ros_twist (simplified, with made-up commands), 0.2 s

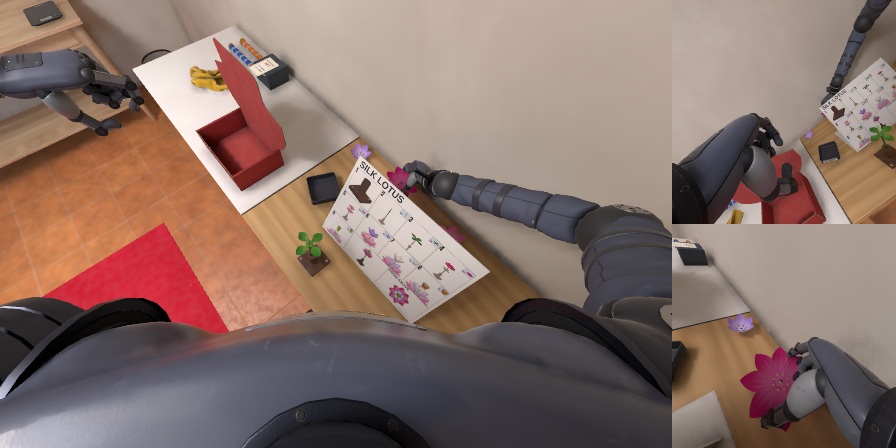R 583 -223 96, 11 39 -91, 97 -26 0, 65, tips 15 -8 124, 15 100 125, 6 43 71, -10 40 63, -21 39 57. L 444 346 494, 15 -31 -94, -48 81 -35, 17, tips 17 -25 107, 17 -69 108, 6 -44 75, -10 -40 66, -21 -39 59. Base. Head 0 66. Camera 110 0 805, 41 0 -91, 0 -100 0

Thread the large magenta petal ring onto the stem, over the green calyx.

right_twist: {linear: {x: -0.020, y: 0.060, z: 0.218}, angular: {x: 0.23, y: -0.08, z: -0.13}}
right_gripper: {position: 0.050}
right_thumb: {thumb_x: 0.000, thumb_y: 0.000, thumb_z: 0.000}
right_index: {index_x: 0.000, index_y: 0.000, index_z: 0.000}
right_middle: {middle_x: 0.000, middle_y: 0.000, middle_z: 0.000}
right_ring: {ring_x: 0.000, ring_y: 0.000, ring_z: 0.000}
right_little: {little_x: 0.000, little_y: 0.000, little_z: 0.000}
left_twist: {linear: {x: 0.000, y: 0.000, z: 0.000}, angular: {x: 0.00, y: 0.00, z: 0.00}}
left_gripper: {position: 0.017}
left_thumb: {thumb_x: 0.000, thumb_y: 0.000, thumb_z: 0.000}
left_index: {index_x: 0.000, index_y: 0.000, index_z: 0.000}
left_middle: {middle_x: 0.000, middle_y: 0.000, middle_z: 0.000}
left_ring: {ring_x: 0.000, ring_y: 0.000, ring_z: 0.000}
left_little: {little_x: 0.000, little_y: 0.000, little_z: 0.000}
cmd_vel: {linear: {x: 0.000, y: 0.000}, angular: {z: 0.00}}
head: {pan: 0.00, tilt: 0.00}
